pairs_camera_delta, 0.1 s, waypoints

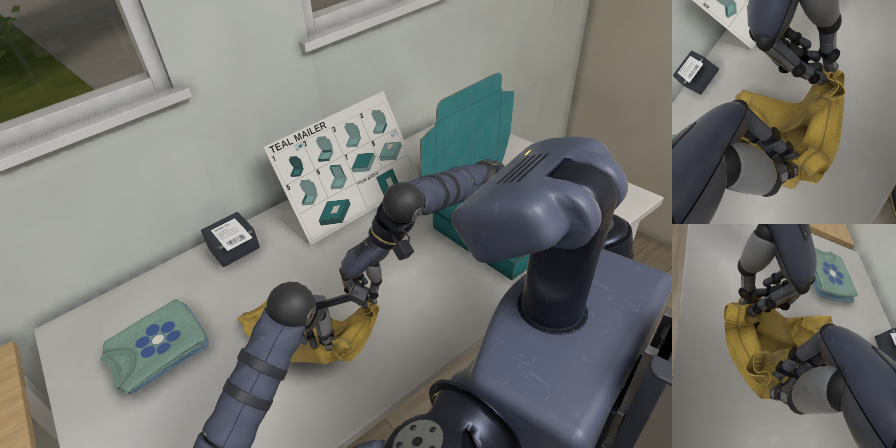R 65 150 959, 24 81 54, -97 21 11, 0, tips 15 40 125, 21 56 126, 2 53 126, -13 47 122, -28 49 109. L -16 221 913, 24 81 54, 9 53 -84, 0, tips 15 -38 124, 22 -52 126, 5 -51 125, -13 -47 121, -28 -49 109. Base. Camera 902, -14 -76 -63

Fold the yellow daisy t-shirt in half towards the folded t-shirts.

R: position x=-5 y=-12 z=-6 rotation rx=+0.7 ry=-0.4 rz=+0.2 grip=+1 thumb thumb_x=+6 thumb_y=+45 thumb_z=-27 index index_x=-2 index_y=-26 index_z=-13 middle middle_x=+2 middle_y=-14 middle_z=-8 ring ring_x=+0 ring_y=+1 ring_z=+0 little little_x=+0 little_y=+1 little_z=+0 | L: position x=-1 y=-6 z=-7 rotation rx=-1.0 ry=+0.6 rz=-0.6 thumb thumb_x=+6 thumb_y=-42 thumb_z=-24 index index_x=-4 index_y=+26 index_z=-13 middle middle_x=+1 middle_y=+12 middle_z=-7 ring ring_x=+0 ring_y=+0 ring_z=+0 little little_x=+0 little_y=+0 little_z=+0 | base forward=+0 left=+0 turn_left=+0.0
